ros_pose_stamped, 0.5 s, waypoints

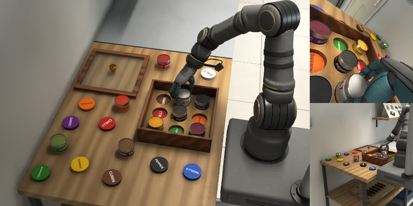R 345 -172 884, 0 1 -100, 71 71 0, 45, tips 13 10 104, 18 68 105, 4 67 105. Base. Camera 233 846 1887, 14 -68 -72, -98 -20 -1
pose: {position: {x: 0.3455, y: -0.1720, z: 0.8842}, orientation: {x: -0.383, y: -0.924, z: -0.003, w: 0.001}}
gripper: {position: 0.0448}
thumb: {thumb_x: 0.0133, thumb_y: 0.0104, thumb_z: 0.1044}
index: {index_x: 0.0184, index_y: 0.0680, index_z: 0.1055}
middle: {middle_x: 0.0036, middle_y: 0.0675, middle_z: 0.1054}
base: {forward: 0.0000, left: 0.0000, turn_left: 0.000}

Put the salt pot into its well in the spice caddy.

pose: {position: {x: 0.3456, y: -0.1726, z: 0.8700}, orientation: {x: -0.383, y: -0.924, z: -0.002, w: 0.001}}
gripper: {position: 0.0303}
thumb: {thumb_x: 0.0138, thumb_y: 0.0213, thumb_z: 0.1034}
index: {index_x: 0.0179, index_y: 0.0604, index_z: 0.1049}
middle: {middle_x: 0.0036, middle_y: 0.0628, middle_z: 0.1048}
base: {forward: 0.0000, left: 0.0001, turn_left: 0.000}
